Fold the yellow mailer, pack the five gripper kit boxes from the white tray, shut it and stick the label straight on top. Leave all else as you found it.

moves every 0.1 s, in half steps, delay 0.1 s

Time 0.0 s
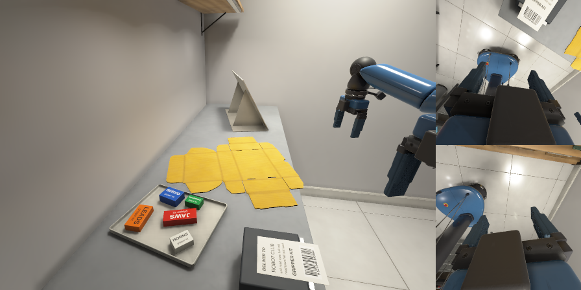C526 R623578442500600500488500599094e657532371 L569553305500600500488500599094e636520269

hold
B501498499
B502492496
B504483492
B507475489
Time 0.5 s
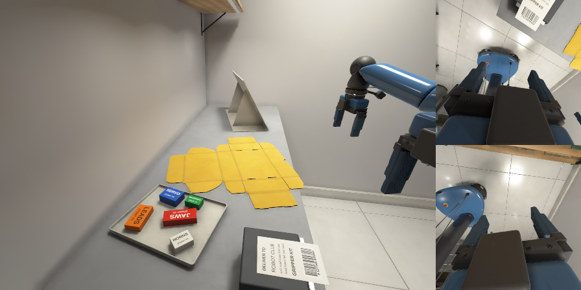C526 R623577444500600501488499599094e657532373 L569553307500600501489499599094e635520270

R498506508 B509467486
B510460482
B512454479
B513450477
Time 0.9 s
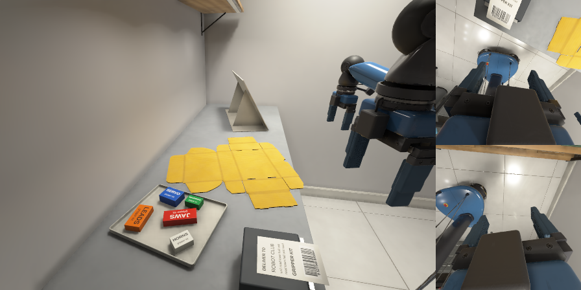C526 R624578463500600500493500600094e655532387 L563553329500600500494500600094e629520286

B514445475
B514442474
B515440473
B515439472
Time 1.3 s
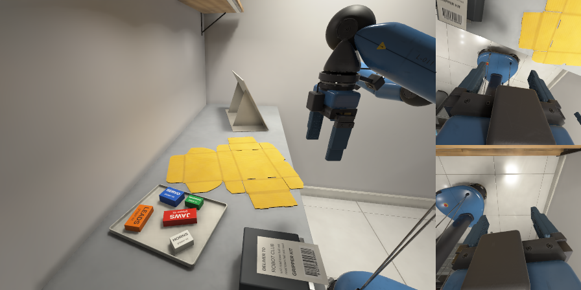C526 R628578492500600500501500600094e652532413 L557553363500600500501500600094e619520314

B515440472
B515441473
B514444475
B513448477
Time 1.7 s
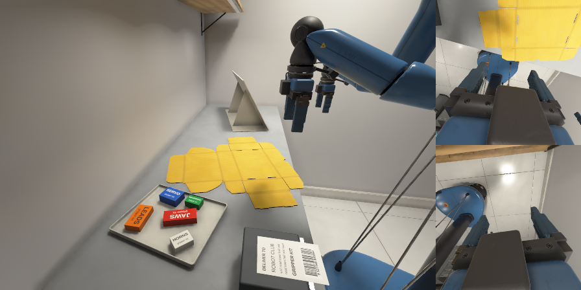C526 R635578523500600500510500600094e653532442 L553553401500600500510500600094e611520346

B512453478
B510459481
L501498496 B509466484
B507473488
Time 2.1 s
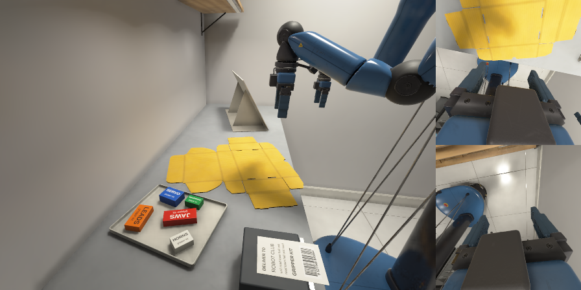C526 R642578546500600500516500599094e655532465 L552553429500600500516500599094e606520372

B505481491
B503490495
hold
hold
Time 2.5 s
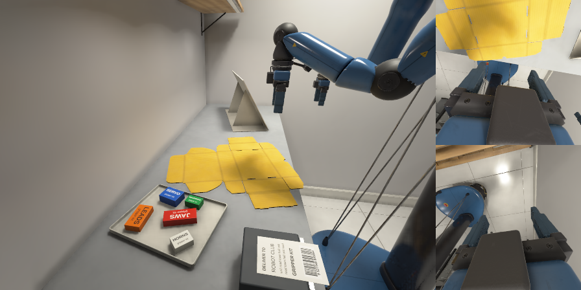C526 R645578554500600500518500598094e656532475 L552553439500600500518500598094e605520383

hold
hold
hold
hold
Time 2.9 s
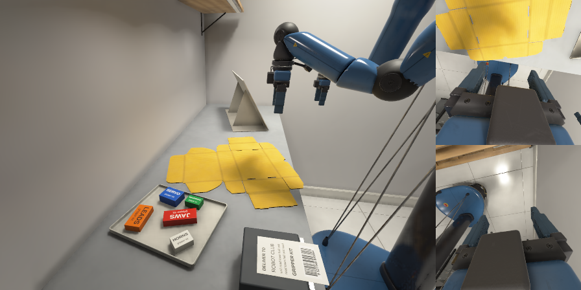C526 R645578552500600500518500598094e656532474 L552553437500600500518500598094e605520383

hold
hold
hold
E505501
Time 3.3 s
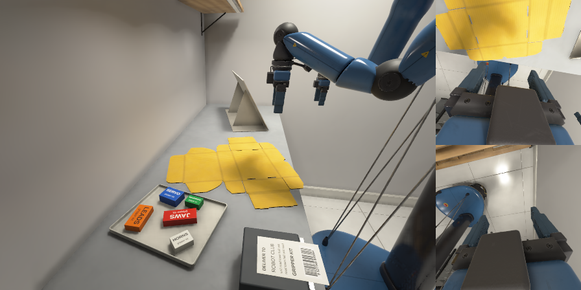C526 R645578553500600500518500598094e656532475 L552553438500600500518500598094e605520383

E526503
E558507
E590510
E610513
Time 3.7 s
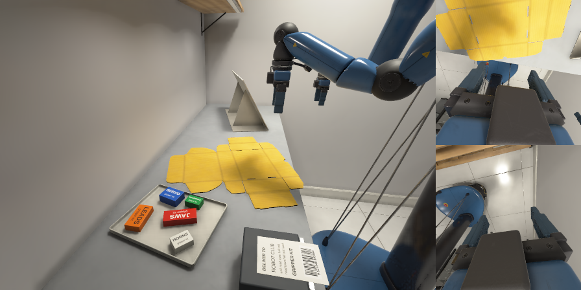C526 R645578553500600500518500598094e656532474 L552553438500600500518500598094e605520383

E611513
E594511
E562507
hold
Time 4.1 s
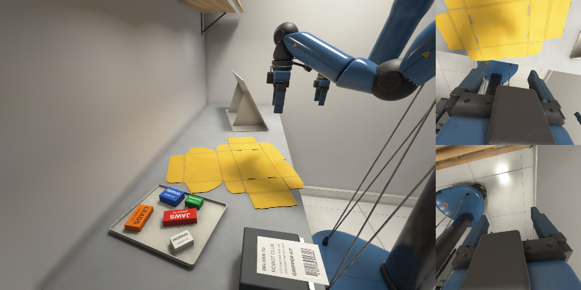C526 R645578553500600500518500598094e656532475 L552553438500600500518500598094e605520383

hold
hold
hold
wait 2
R485500484500496500500 L497504494500504500500
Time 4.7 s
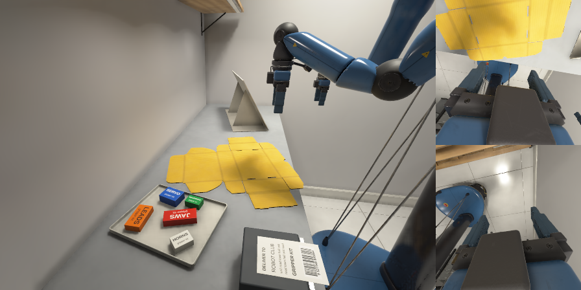C526 R645578553500600500518500598094e656532475 L552553438500600500518500598094e605520383

R467502465500494500492 L494508487498508500493
R449502444500490500500 L490512477498512502500
R436502428500486500487 L485516470498516502485
R429502421500484500500 L481520463498520502500
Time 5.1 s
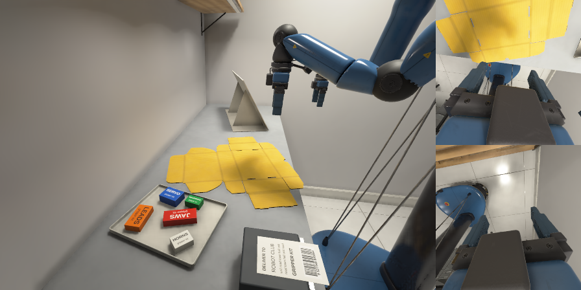C526 R638578546500600500513500599094e655533469 L551555435499600499524501597088e605521382

R429504419500486500489 L478524457496524503493
R429504419500486502500 L478526457497526505500
R427504421498484502495 L478526457497526505492
R427504421498484500500 L478526457496526503500
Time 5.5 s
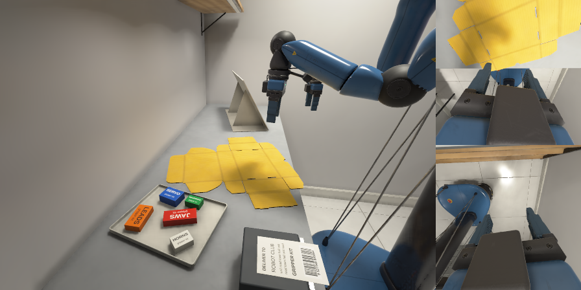C526 R622579528501600501502499600076e657534457 L546560427497600498541503591072e606523377

R427504422500486500495 L478526457496526503493
R427504422500486502500 L476528456497524505500
R427504420498484502495 L476526456497524505493
R427504420498484502500 L478526455496526503500
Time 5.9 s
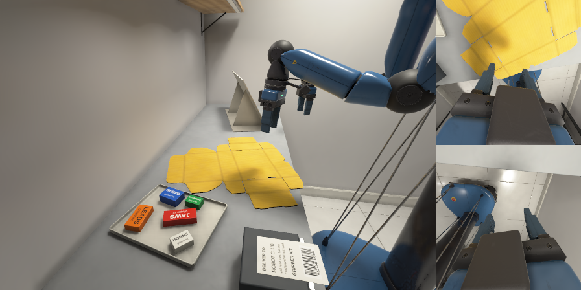C526 R606580511501600501490499600066e660534453 L541566417494600496558507581057e607525372

R429506421498484500494 L478526457496526503492
R427504422498486500500 L478526457497526505500
R425504422498486502495 L478526457497526505493
R425504420498484502500 L478526457497526505500
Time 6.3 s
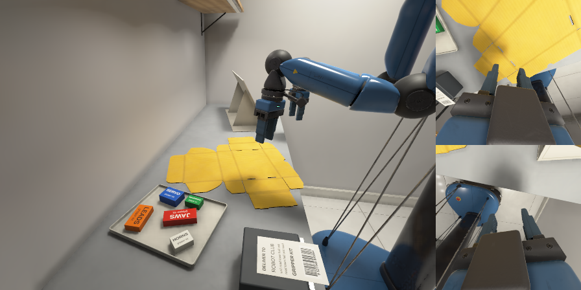C526 R588581491501600501477499597050e657534455 L535573406490599495574511566036e609527366

R425504422498482502494 L476526457497526505492
R420504429501478504500 L476526456496524503500
R414506436503474506492 L478526455496524503493
R405506448504466509500 L478526457497526505500
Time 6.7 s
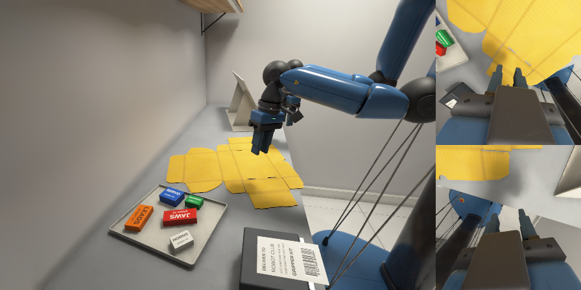C526 R574582476499600501465499594044e651534456 L531578398487599495584514552027e609527364

R400508461506458513492 L478526457497526505492
R398510477509450517500 L476526457497526505500
R399510492510446521492 L476526457496526503496
R401510505510444523500 L478526457496526503500
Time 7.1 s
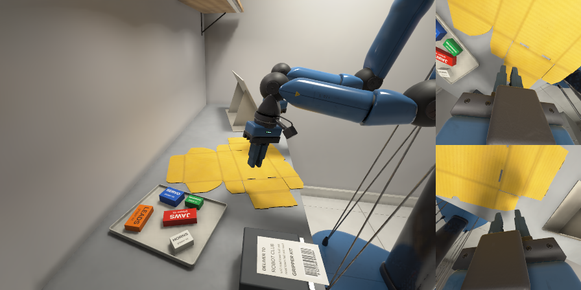C526 R552584467490599505438490578028e638532456 L525584388483598496593517534012e609528360

R405510515512442524493 L478526457497524505494
R408510522512442524500 L481532463497520505500
R412508528512442524495 L483540471498516502500
R412508530513442526500 L485544482498510502500
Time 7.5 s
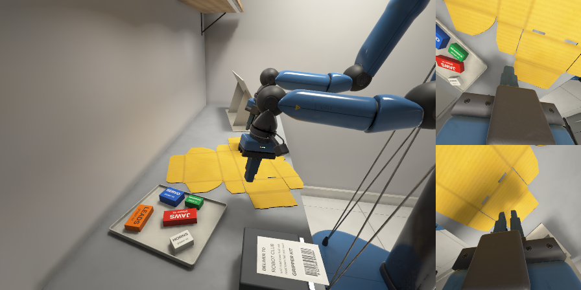C526 R532587470472596505414473544013e628529457 L521591379480598497597520516000e609528357

R414512529513442526494 L489544494
R418524529512446524500 L494538499
R425538525510454521500 L498530500500500500500
R450554515506472513500 L502524500
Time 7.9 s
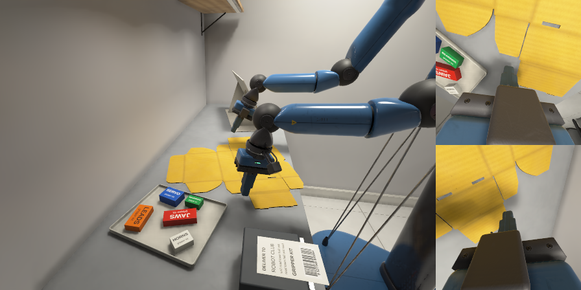C526 R513591475455589497411455502000e617524462 L518600376479598497597521511000e606527357

R477560508 L502518500
R496548503 L502514500
R503530504 L502510500
R503516504 L502508500
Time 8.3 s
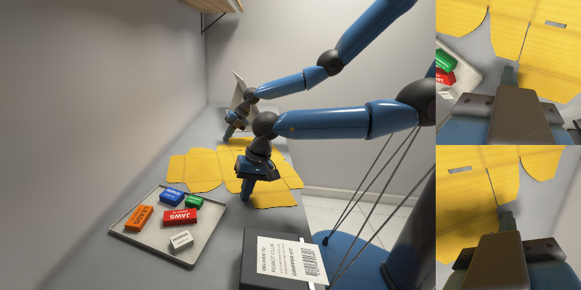C526 R507603477450587494414450490000e606516465 L518605376480598497597521511000e605527357

hold
hold
R503506504 L504506501
R505506503 L506506501
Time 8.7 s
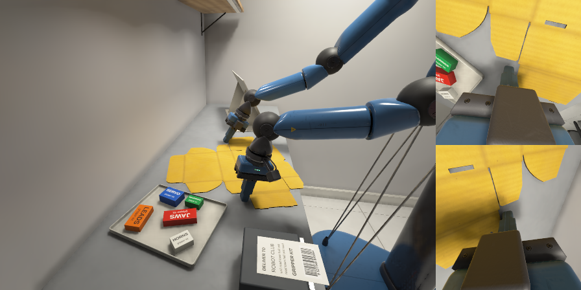C526 R507604477450586494414449490000e605515466 L518605376479598498597521511000e604527357

R515506503502502498500 L513506502500502498500
R527506505501504496500 L521506502
R544506506500506490500 L523506502500506498500
R556506508502510486500 L519506503500512498500
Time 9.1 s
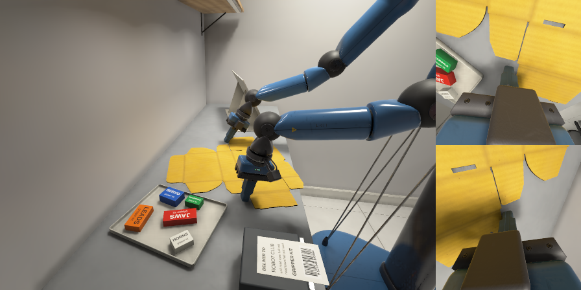C526 R509604477450586495414450491000e608518465 L519605377478598498597522511000e606527357

R562508507501514484500 L517506503500516498500
R564508507501516482500 L515506503499516496500
R564508505500516480500 L513506504499514496500
R562508505500514480500 L513506506500514498500
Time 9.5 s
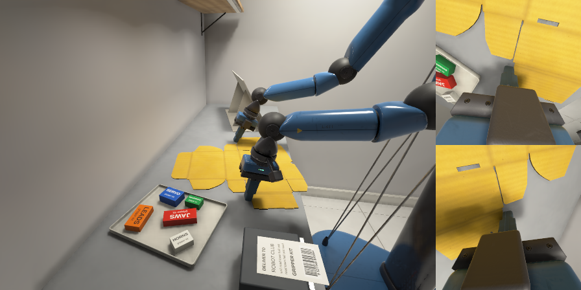C526 R521604479458591500409458500000e619524463 L521605377478598500598522501000e609528356

R562508503499514482500 L514506508502516498500
R563506503499514482500 L516506507501516496500
R562506503499514482500 L516506507500514498500
R553506503499512484500 L516506507500512498500
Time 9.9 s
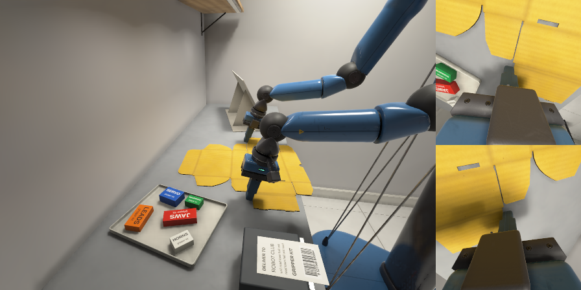C526 R533605479470595503405470510000e626528461 L522605378479598502597522490000e610529356

R541506503498510488500 L514506508499510496500
R531504501498508490500 L509502506
R516488501 L505488505502504498500
R503470504 L501470504
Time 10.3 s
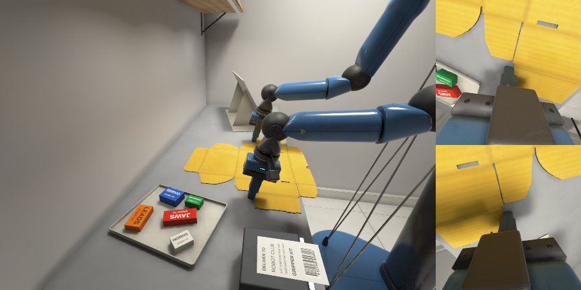C526 R542605479478598504404478517000e630529460 L524605379479598503596521483000e611529356

R494460503 L494460501500500500500
R494462501 L494462499
R496476501 L496476501
hold
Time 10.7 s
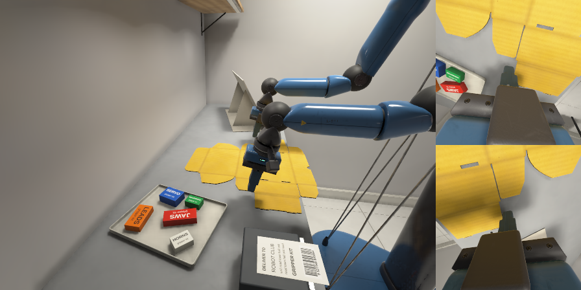C526 R542598480479598504404479518000e631530460 L523597380479598504596521483000e612529356

L500500500
R500500500
B499500500
B492500500
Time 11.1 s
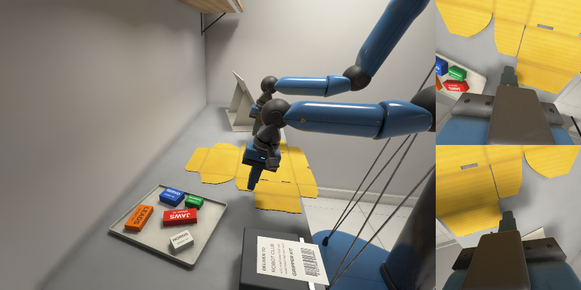C526 R541597480480598504404479518000e631529460 L523596380480598504596521483000e611529356

B482500501
B477500501
B484500501
hold
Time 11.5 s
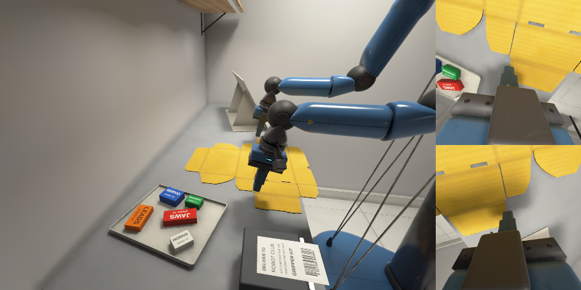C526 R547597478480598504404480517000e637529459 L529597379480598504596520483000e618529355

hold
hold
hold
hold
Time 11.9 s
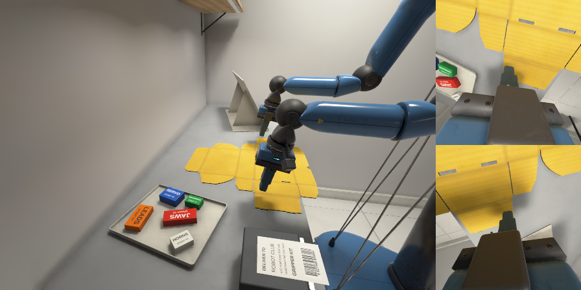C526 R549597478479598504404479517000e638529459 L531597378480598504596521483000e619529354

hold
hold
hold
hold
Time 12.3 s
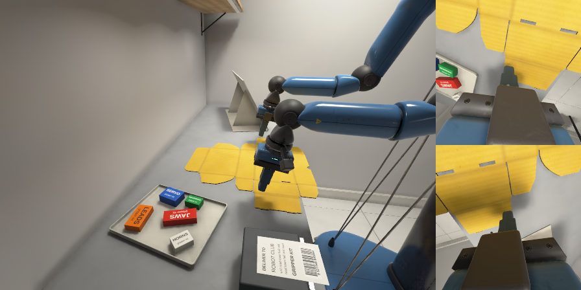C526 R549596478479598504404479517000e638529459 L531596378479598504596521483000e619529354

R498504498500500500510 L497502505500500498510
R512500486501500504508 L509500519499500496509
R531496468502500512519 L527496536499500494521
R550496447503500520500 L542492556498500490500
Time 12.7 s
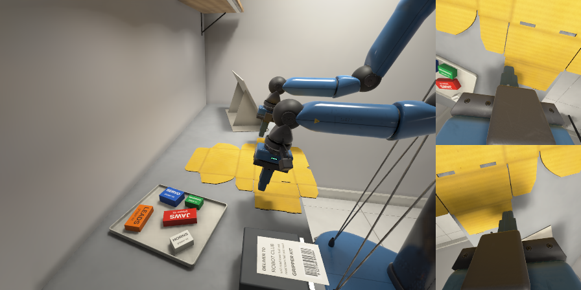C526 R549597477478598504404478517006e640530458 L531597380481598503597519483000e619529355

R563498432504500524525 L549490569498500486525
R566498426504500526500 L547490573498500486500
R564498426504500526529 L546494575497500484528
R564500424504500526500 L546500575497500484500
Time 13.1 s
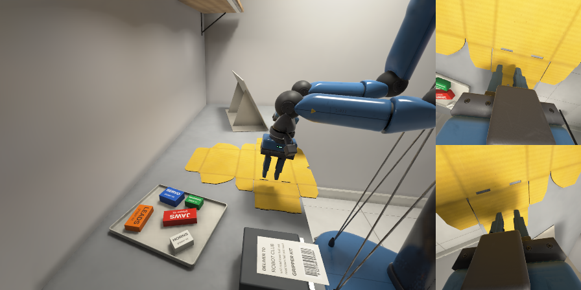C526 R562596463462592507409462516032e663534453 L541595394490599501598511483034e619529359

R566500424505500528513 L543506570500502486503
R566500424503500528500 L531522547500502490500
R564506424502500526504 L516534522
R544530427501498518500 L505526507
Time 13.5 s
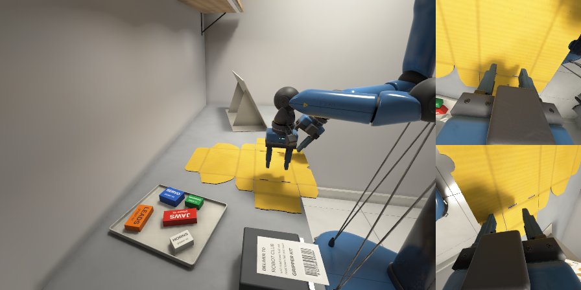C526 R576596446445583511419444515059e685532457 L550597408500600500598500482050e617527365

R523554435502498510500 L500508502
R506558452501500504500
R498546468
R499524484
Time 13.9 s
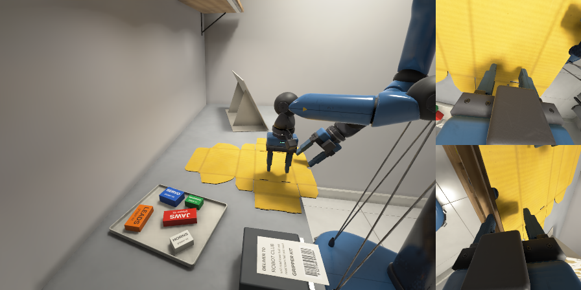C526 R583605432437577512425436514063e684532463 L551600409500600500598500482050e617527366

hold
hold
hold
hold
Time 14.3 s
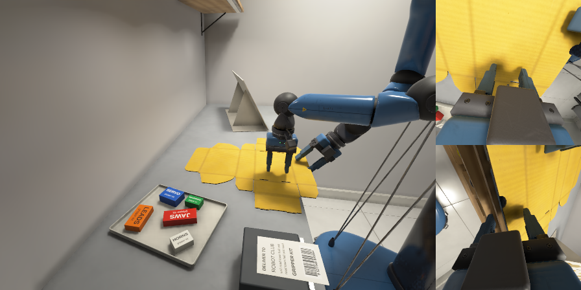C526 R583608430437577512424436514063e682532462 L551600409500600500598500482050e617527366

hold
R492500501 L500506498500498498500
R486500502 L504514497
R480498503 L504518499
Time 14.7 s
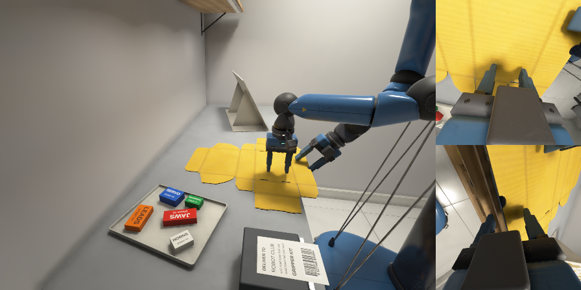C526 R581608431437577512424436514063e681532462 L551601409501600500598499482050e616526366

R476498504500500502500 L504518499
R478498504 L502516500
R482496503500498500495 L502514500
R486490502
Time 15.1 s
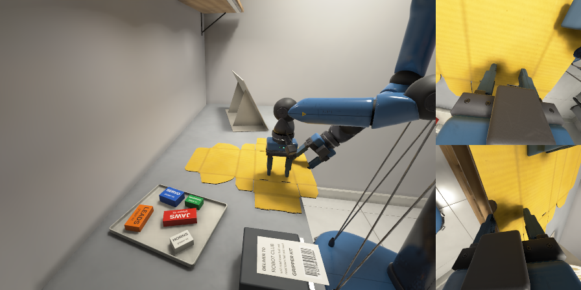C526 R577608431437576512425436514063e680533460 L551604408501600500598499483050e616526366

R490482502500500500480
R492472501
R490466500498500500466
R484464499497500494500
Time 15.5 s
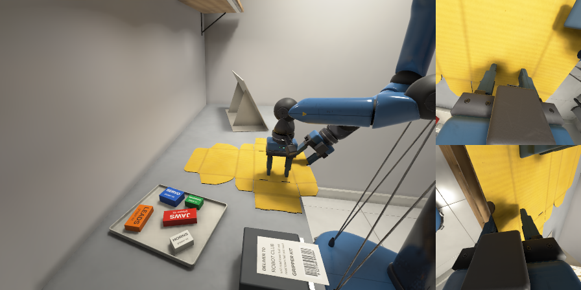C526 R576604432437577512424436513044e680533459 L551604409500600500598500483050e616526366

R480468500497500484490
R480482499495502470500
R484494499493502459496
R486498500492500455500
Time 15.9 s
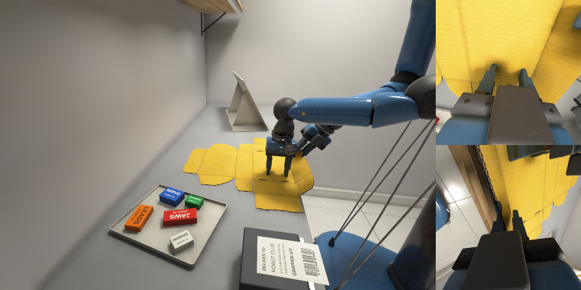C526 R573599433447584510417446515021e676533457 L551604409500600500599500483050e616526367

R488500500492500453500
R490500500492500453500
R492500499492500455483
R494502499492500457500
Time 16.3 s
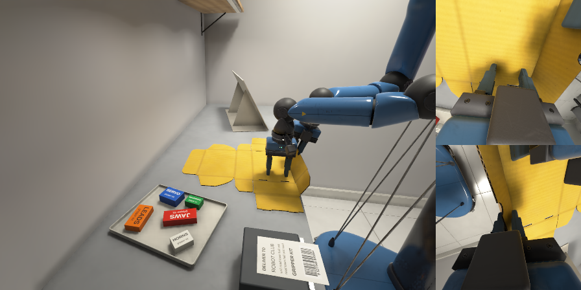C526 R572599433479598504404479517017e660534451 L551604409500600500599500483050e616526367

R502508500493502461500 L504508497
R506508501496504474500 L503492493
R510510500 L503468491500500498497
R517508491 L500432488500500500500
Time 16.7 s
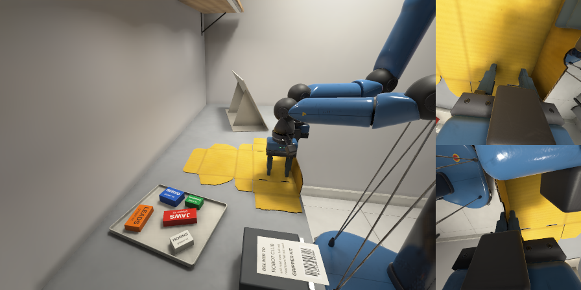C526 R570598432503600500401503516008e646532448 L552604408501600500598499482050e617527366

R527508479 L504414475500500500482
R532506472 L515426449
R533506468 L525446425500500500481
R529506469 L531462411
